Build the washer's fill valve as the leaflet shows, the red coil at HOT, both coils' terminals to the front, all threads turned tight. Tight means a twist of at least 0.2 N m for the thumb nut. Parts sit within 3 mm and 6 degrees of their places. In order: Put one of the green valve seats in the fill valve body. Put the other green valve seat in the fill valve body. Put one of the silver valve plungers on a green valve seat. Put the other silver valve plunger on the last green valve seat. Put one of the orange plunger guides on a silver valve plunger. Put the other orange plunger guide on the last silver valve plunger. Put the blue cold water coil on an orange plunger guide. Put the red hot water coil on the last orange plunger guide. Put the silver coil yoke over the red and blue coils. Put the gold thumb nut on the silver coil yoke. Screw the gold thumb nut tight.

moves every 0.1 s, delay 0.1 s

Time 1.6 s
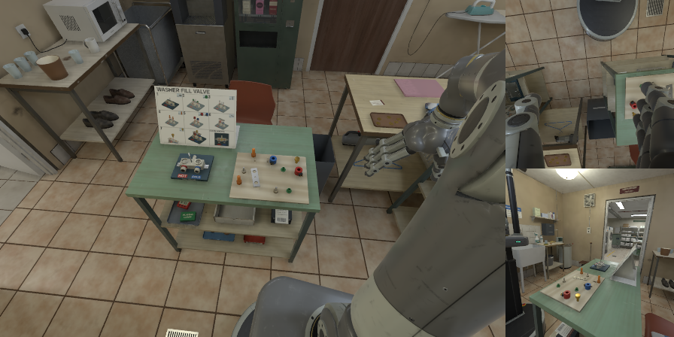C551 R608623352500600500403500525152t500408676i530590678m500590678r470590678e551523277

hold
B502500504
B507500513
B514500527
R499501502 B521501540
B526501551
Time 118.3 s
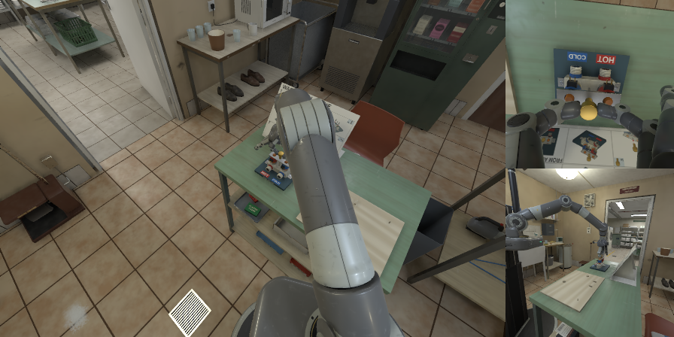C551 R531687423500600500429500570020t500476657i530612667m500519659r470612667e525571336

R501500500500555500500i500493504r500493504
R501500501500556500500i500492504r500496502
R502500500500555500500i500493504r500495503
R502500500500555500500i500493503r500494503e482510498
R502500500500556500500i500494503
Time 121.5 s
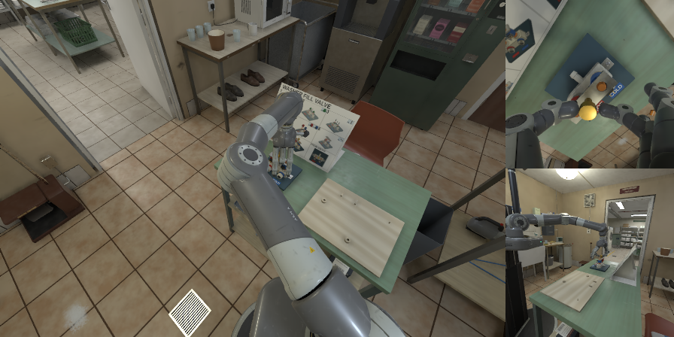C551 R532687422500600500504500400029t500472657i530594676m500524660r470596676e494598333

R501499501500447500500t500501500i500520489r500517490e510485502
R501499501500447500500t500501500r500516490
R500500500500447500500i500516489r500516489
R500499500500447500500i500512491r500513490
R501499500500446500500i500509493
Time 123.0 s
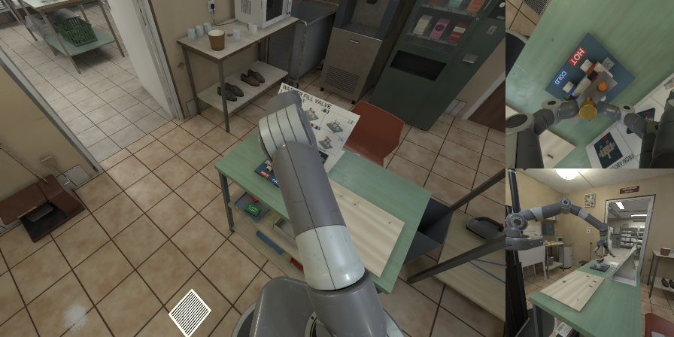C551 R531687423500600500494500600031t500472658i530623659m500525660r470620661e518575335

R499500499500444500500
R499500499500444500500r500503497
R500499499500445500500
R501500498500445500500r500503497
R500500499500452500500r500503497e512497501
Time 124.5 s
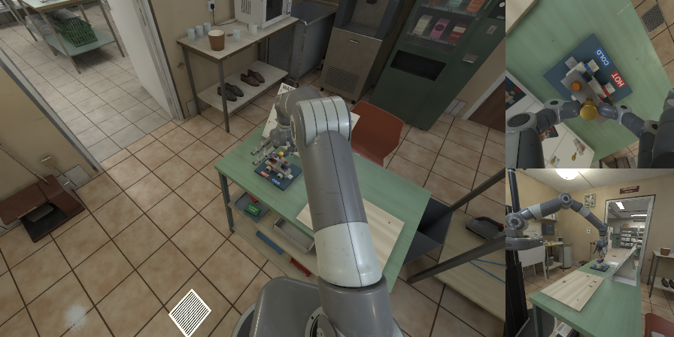C551 R531687422500600500401500484023t500475658i530622660m500521660r470620661e532569336

R500500500500503500500t500502499i500502498m500496498r500504497
R501500500500514500500t500506497i500498501m500493496r500499500
R500500500500527500500t500509496i500494505m500489494r500495504
R500500501500541500500t500507497i500492506r500492506
R500499501500551500500t500508497i500494505m500489495r500492506
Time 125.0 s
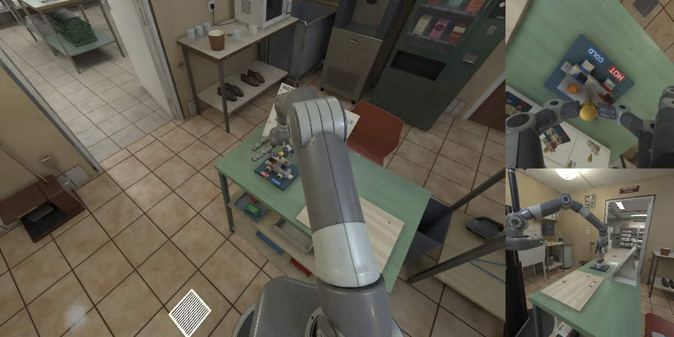C551 R531687422500600500401500514021t500475657i530615665m500519659r470618663e530570336

R500499501500555500500i500496503r500492506e481506499
R501499501500556500500i500498501m500489495r500492505
R501499501500555500500i500498501r500492505
R501500501500555500500m500488495r500493504
R502500500500556500500i500496502r500493504e481509499
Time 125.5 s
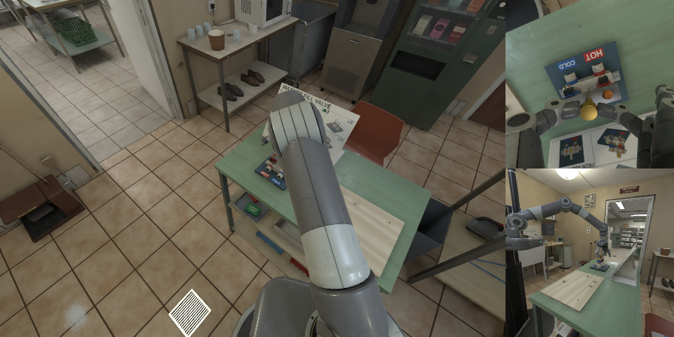C551 R531687423500600500464500593020t500476657i530608670m500519659r470606671e521573335

R502500500500556500500i500495503r500494503
R502500500500555500500
R502500499500555500500i500495503r500496502
R502500499500556500500r500496502
R502500499500556500500e482513498
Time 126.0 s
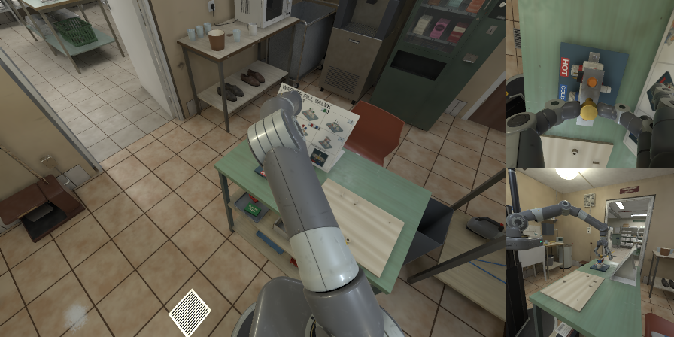C551 R531687423500600500565500576020t500476657i530602673m500519660r470598675e512578335

R502500498500555500500
R502500498500555500500
R501500498500556500500
R501500498500556500500
R501500497500555500500e485516498
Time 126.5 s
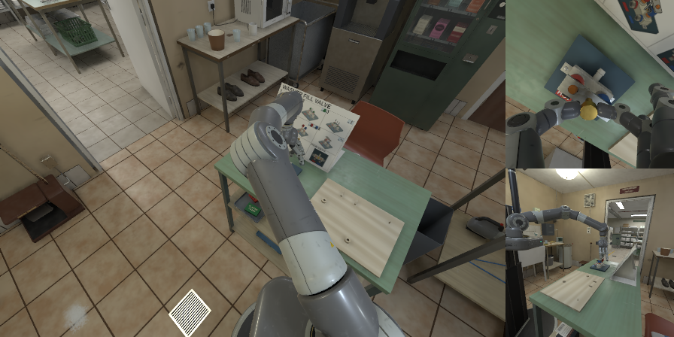C551 R532687423500600500598500479020t500476658i530601674m500519660r470596676e503585334

R500500497500553500500
R500500498500552500500
R500500498500553500500e488519499
R499500498500553500500
R499500498500553500500
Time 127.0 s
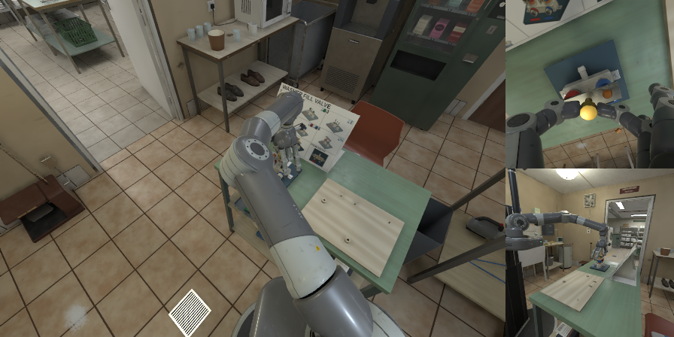C551 R532687422500600500533500406020t500476658i530601674m500519660r470596676e496594333

R499500498500547500500
R499500499500538500500
R499500499500524500500
R500500499500509500500
hold
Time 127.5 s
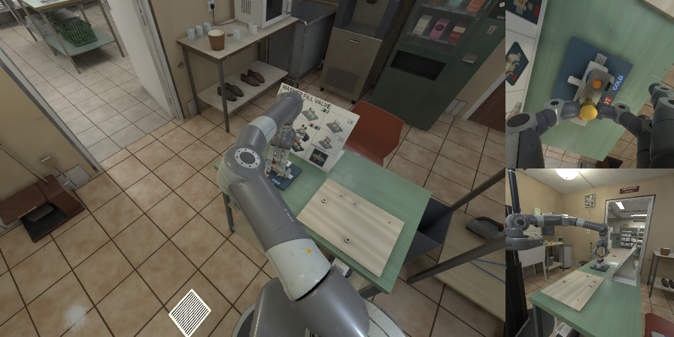C551 R531687422500600500465500406020t500476658i530601674m500519660r470596676e492602333

hold
Rt500505498m500492497r500499500
Rt500501499m500498499r500499500
R500500499500498500500t500499500m500501500r500501500
R500500499500496500500t500498500m500502500r500501500
R500500500500486500500t500497500m500504500e500498499
R500500500500473500500t500496500m500504500
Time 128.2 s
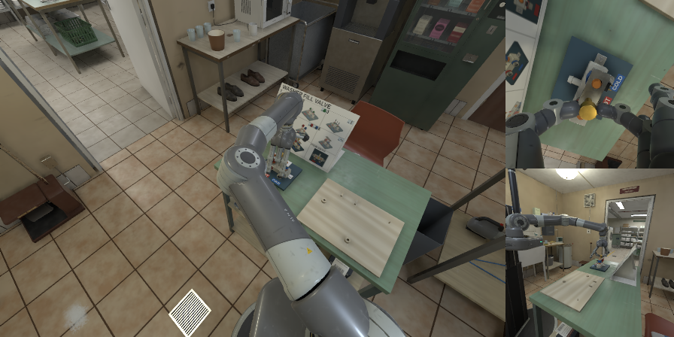C551 R531687422500600500467500405023t500474658i530601674m500520660r470596676e492601333

R501500500500460500500
R501500500500451500500i500502499m500503500r500502499
R501500500500448500500t500501500i500512492r500515492e509483501
R501499500500447500500i500518488m500502500r500521487
R501499500500447500500i500517488r500519487
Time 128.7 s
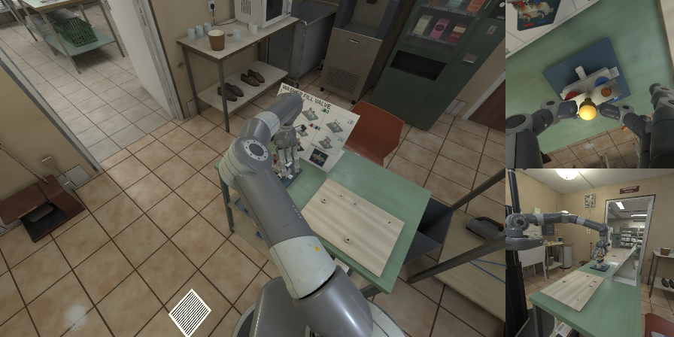C551 R532687422500600500543500410031t500470658i530604673m500525660r470600674e496594333

R501499501500447500500i500513490r500513490e511485502
R500500501500447500500i500507494r500509492
R500500501500446500500i500505496r500506495
R500500501500445500500r500504497
R500499501500444500500
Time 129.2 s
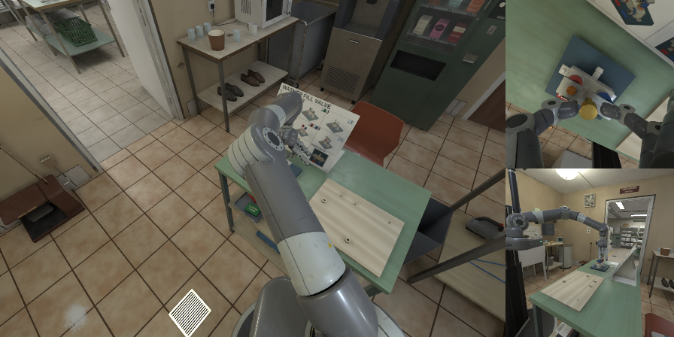C551 R532688422500600500600500491031t500472658i530623658m500526660r470622659e503585334

R499499500499445500500e514489502
R499499500499445500500i500501499
R500500500500445500500i500502498r500501499
R500499501500445501500
R499500500500445501500e516491501
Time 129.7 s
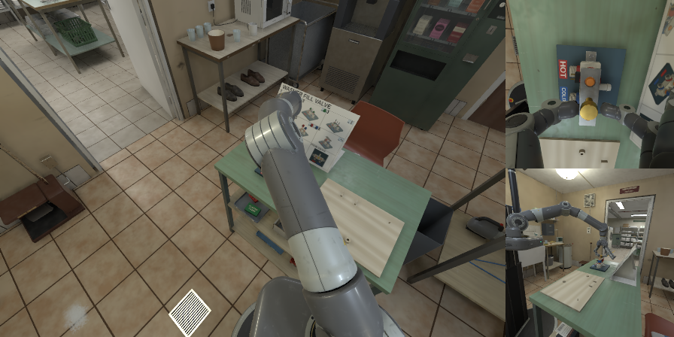C551 R532687423500600500556500583031t500472658i530623659m500526660r470623658e512578335

R499500500500445500500r500502498
R499500499500444499500
R500499500500444500500
R500500499500445500500
R500500499500445500500e515494501
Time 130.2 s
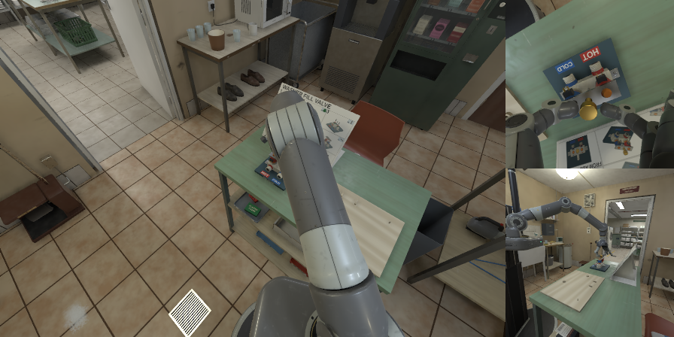C551 R531687423500600500453500588031t500472658i530623659m500526660r470623659e521573336

R499499498499445500500
R499500499500445500500
R501500500500452500500
R501500499500462500500
R500500499500476500500
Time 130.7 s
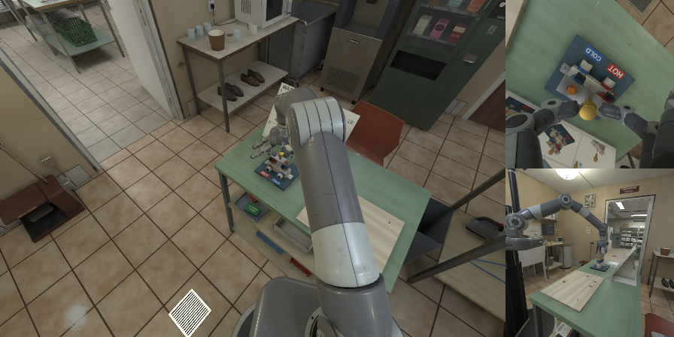C551 R531687422500600500400500506031t500472658i530623659m500526660r470623659e530570336

R500500499500491500500
R500500500
hold
Rt500502500i500502498m500498500r500502498
Rt500505500m500495500
R500499500m500495500
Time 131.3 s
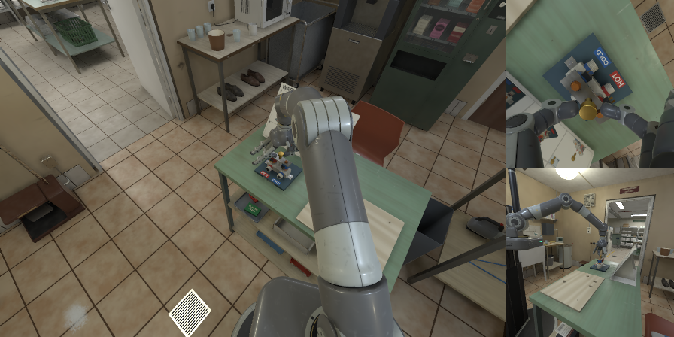C551 R531687422500600500401500484031t500472658i530623659m500526660r470623659e532569336

R500499500500501500500t500501500m500495500
Rt500498500m500495500
R500500500500501500500t500499499m500499499
Rt500503498i500501499m500495497r500501499
R501500500500510500500t500507497i500497502m500491495r500497502
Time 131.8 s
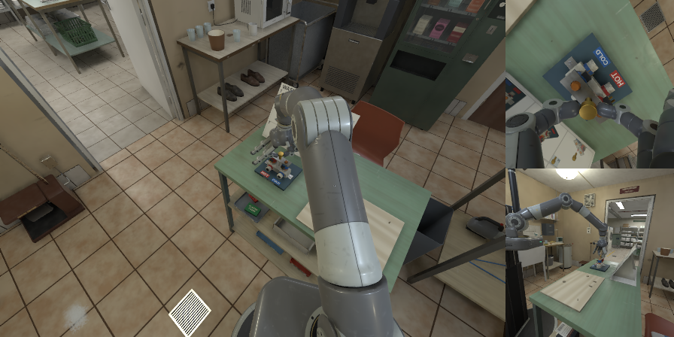C551 R531687422500600500401500486024t500473658i530622660m500520661r470622660e532569336

R500500500500523500500t500508497i500493506m500489495r500493506e490502500
R500499500500537500500i500492506m500489495r500492506
R500499501500549500500t500508498i500494504m500488495r500494504
R501499501500554500500t500508497i500495503r500495503
R501499501500555500500i500493504r500493504e481506499
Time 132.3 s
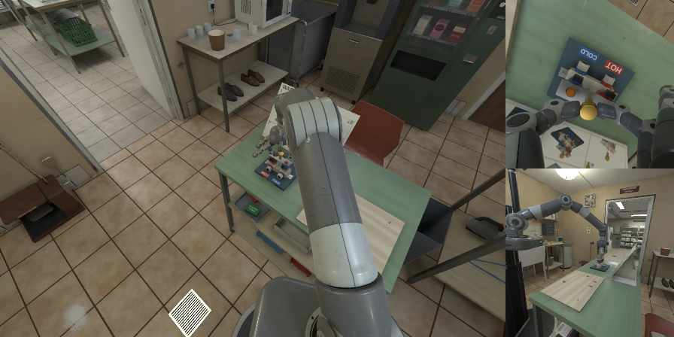C551 R531687422500600500408500538020t500476657i530612667m500519659r470612667e527571336

R501500501500556500500i500492505r500492505
R501500501500556500500i500492505r500492505
R501500500500555500500i500493504r500493504
R501500500500555500500
R502500500500555500500e481511498
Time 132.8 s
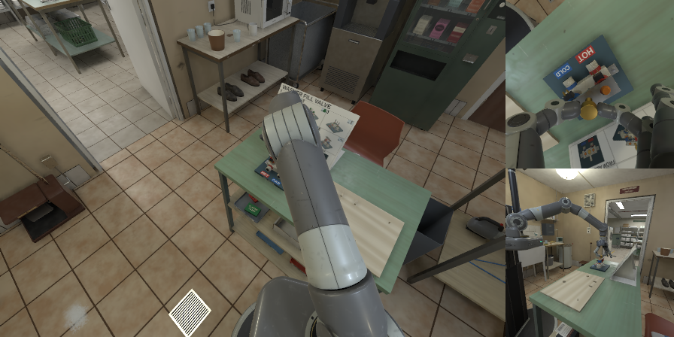C551 R531687423500600500490500599020t500476657i530602674m500519660r470602674e518574335

R502500500500555500500
R502500500500556500500i500498501r500498501
R502500499500556500500
R502500499500555500500
R502500499500555500500e483514498
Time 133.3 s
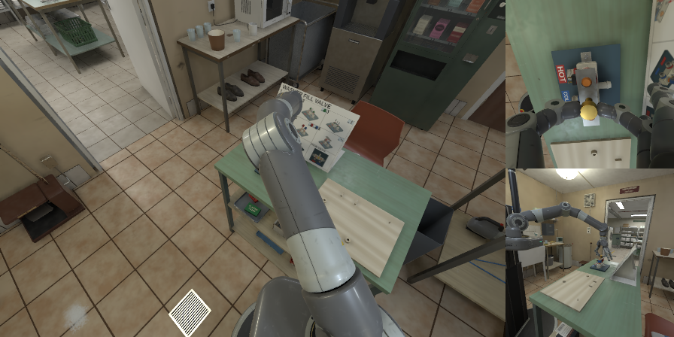C551 R532687423500600500582500557020t500476658i530599675m500519660r470599675e509580335

R501500498500555500500
R501500498500556500500
R501500498500555500500
R501500498500553500500
R500500498500553500500e487517498
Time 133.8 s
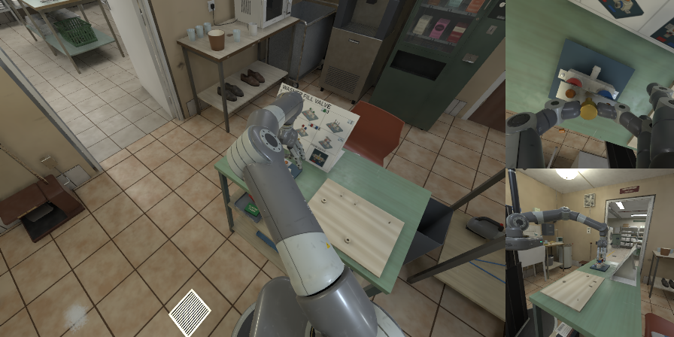C551 R532687422500600500589500455020t500476658i530598675m500519660r470598675e500588334

R500500498500553500500
R500500498500553500500
R500500498500553500500e490519499
R500500499500549500500
R499500499500541500500
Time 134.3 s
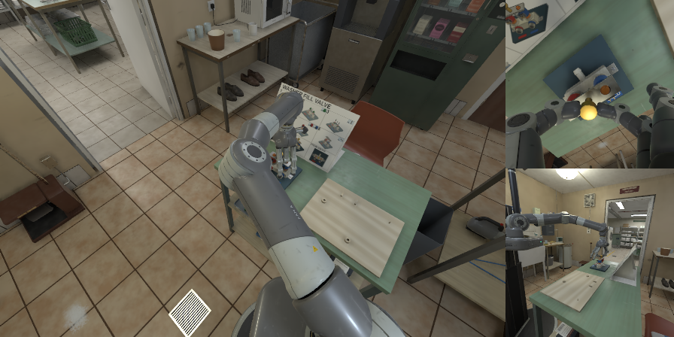C551 R532687422500600500508500400020t500476658i530598675m500519660r470598675e494598333

R500500499500528500500
R500500499500513500500
hold
hold
Rt500506497i500499500m500490495r500499500
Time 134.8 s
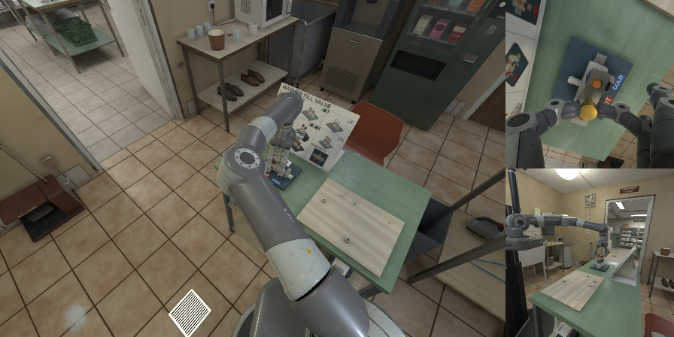C551 R531687422500600500465500406020t500476658i530598675m500519660r470598675e492602333

R500500499500499500500t500502499m500496498
R500500499500498500500t500499500i500501500m500501500r500501500
R500500500500496500500t500498500i500501500m500502500r500501500
R500500500500486500500t500497500m500503500
R501500500500473500500t500496500m500504500
R501500500500460500500t500496500e505488501
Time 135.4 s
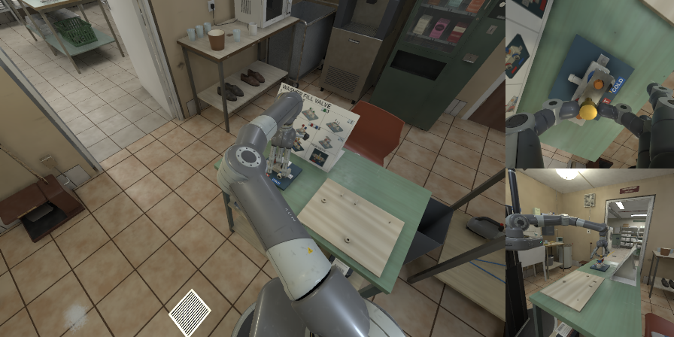C551 R531687422500600500480500402025t500473658i530598675m500521660r470598675e493601333

R501500500500451500500t500498500i500503498m500504500r500503498
R501499500500448500500t500501500i500514492r500514492
R501499500500447500500i500516490r500516490
R501499500500447500500i500515490r500515490e510485501
R500500501500447500500
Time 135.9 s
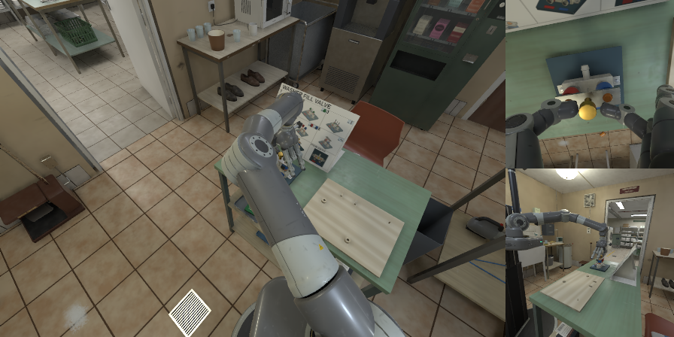C551 R532688422500600500568500427031t500472658i530612668m500526660r470612668e497592333

R500500501500446500500i500506495r500506495
R500499501500445500500i500507495r500507495
R500499500500445500500i500505496r500505496e513486502
R500500500500445500500i500506495r500506495
R500500501500444500500i500505496r500505496
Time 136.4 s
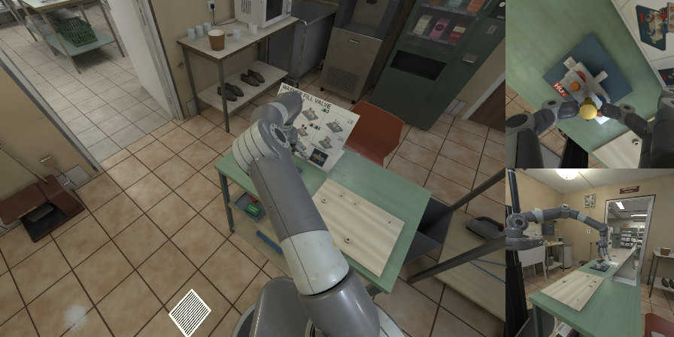C551 R532687423500600500597500523031t500472658i530615665m500526660r470615665e504584334

R500499501499445500500
R500499500499445500500i500505496r500505496
R499500500500444500500i500505496r500505496e515490502
R499500500500444500500i500505495r500505495
R499499500500445500500i500505496r500505496
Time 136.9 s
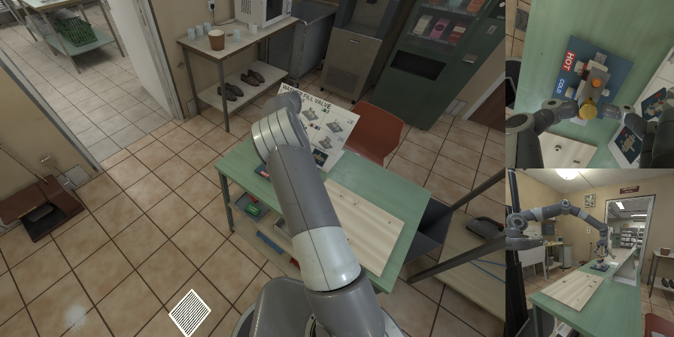C551 R531688423500600500525500597031t500472658i530621661m500526660r470621661e513577335

R500499500500445500500i500505496r500505496
R499500499500445500500r500503497e515493501
R499500499499445500500i500501499r500503497
R499500499499445500500i500501499
R501499499500444500500
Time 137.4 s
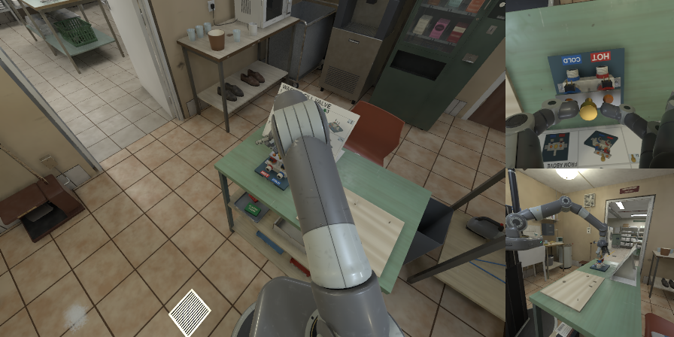C551 R531687423500600500428500569031t500472658i530623658m500526660r470624658e523572336

R501500499500445500500e516495501
R500500499500452500500
R499500499500461500500
R500500499500476500500
R501500500500491500500
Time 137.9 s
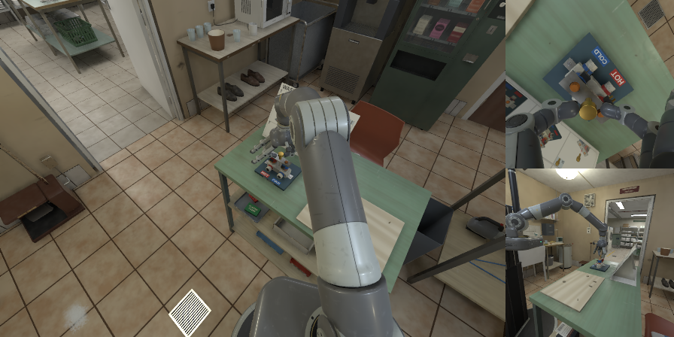C551 R531687422500600500401500486031t500472658i530623658m500526660r470625657e531569336

R500500500
hold
Rt500501500m500498500
Rt500505500m500495500
R500500500500501500500m500495500
Rm500495500
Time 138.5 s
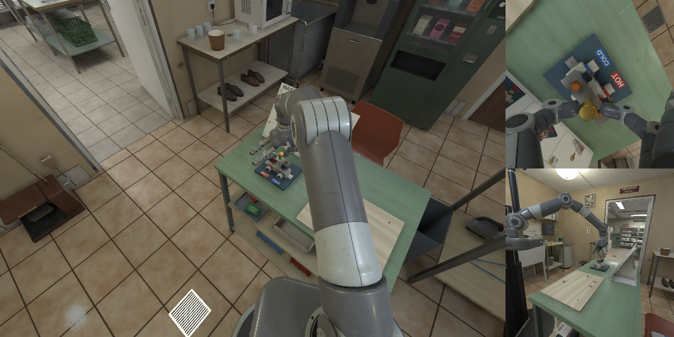C551 R531687422500600500401500483028t500473658i530623658m500524660r470625657e532569336

R499500500500501500500t500498500m500495500
Rt500499500i500501499m500498499
R500500500500502500500t500505497i500499501m500490495r500496504
R500500500500511500500t500512494i500495504m500483490r500493506
R500500500500523501500t500514493i500492507m500480488r500493506
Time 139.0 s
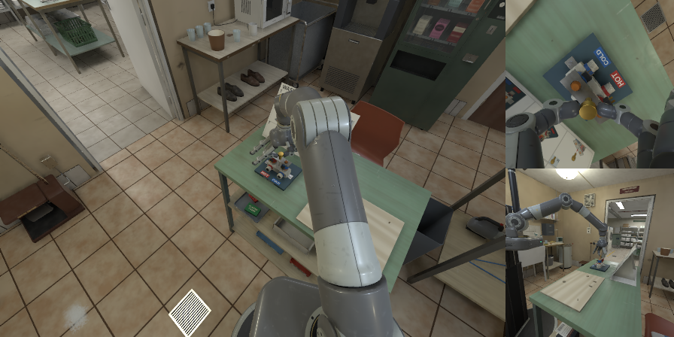C551 R531687422500600500401500485022t500474658i530623659m500519660r470624657e532569336

R500500500500536500500i500491507r500492506e487503500
R500499501500548500500t500514494i500492506m500479489r500492506
R500499501500555500500i500492506r500492506
R501499501500556500500i500492505r500492505e481507499
R501500501500555500500r500492505
